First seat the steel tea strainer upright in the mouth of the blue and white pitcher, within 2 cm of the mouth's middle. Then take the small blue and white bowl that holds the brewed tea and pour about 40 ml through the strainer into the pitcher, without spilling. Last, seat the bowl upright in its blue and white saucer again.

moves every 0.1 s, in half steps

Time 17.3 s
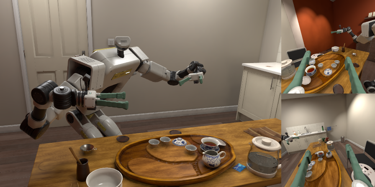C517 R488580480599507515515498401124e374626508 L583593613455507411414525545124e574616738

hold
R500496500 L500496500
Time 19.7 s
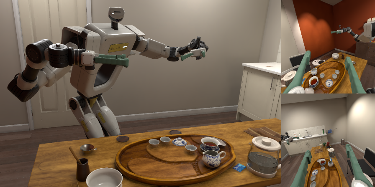C517 R488538480599507515515498401124e366578508 L583551613455507411414525545124e571565742

hold
L500496500
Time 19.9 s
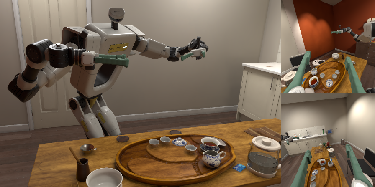C517 R488538480599507515515498401124e366578508 L583551613455507411414525545124e571565742

hold
R496504502499500502500
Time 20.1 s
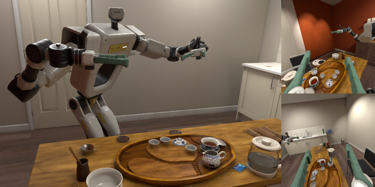C517 R488538480599507515515498401124e366578508 L583551613455507411414525545124e571565742

R488520511498500506500
R479538522498500511500
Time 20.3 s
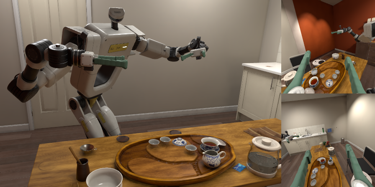C517 R486541482598510515515497401124e365578509 L583551613455507411414525545124e571565742

R468558531497500515500
R459572538498498518500
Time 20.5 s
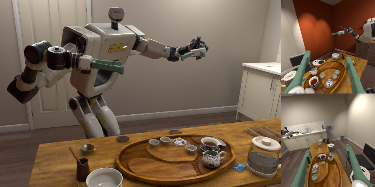C517 R482548486598516514515497401124e363581512 L583551613455507411414525545124e571565742

R456580543499498521500
R454584544497496522500
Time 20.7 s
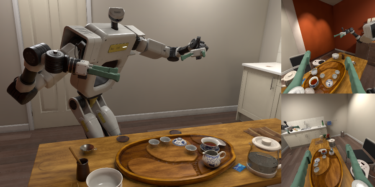C517 R477557491596523514515498401124e360584517 L583551613455507411414525545124e571565742

R456584543495496523500
R456584543495498523500
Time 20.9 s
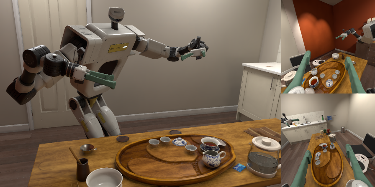C517 R473567495594531515517497401124e356586521 L583551613455507411414525545124e571565742

R454584544497498522500
R456584543499498521500
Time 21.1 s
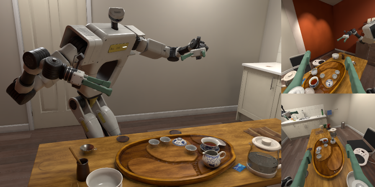C517 R469574499592537515517497401124e353588526 L583551613455507411414525545124e571565742

R458582539497498519500
R458580539497496519500e454486544
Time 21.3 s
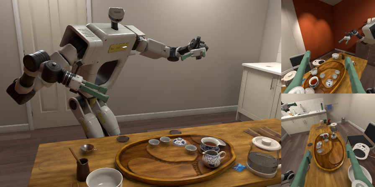C517 R463585504588545515518497402124e350589531 L583551613455507411414525545124e571565742

R458578539497496519500e441466547
R458580539497498519500e437452550
